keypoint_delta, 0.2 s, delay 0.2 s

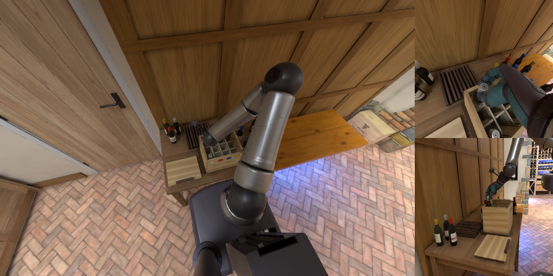R -6 719 501, -34 91 22, 54 0 84, 14, tips 15 32 124, 25 60 125, 5 63 125, -10 43 56, -22 42 50. Base. Camera 991, 0 84 55, 100 0 0

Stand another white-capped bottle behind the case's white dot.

R499585497507500513492500490t504528488i496484494m500485493r500499501l500500500 B500500500
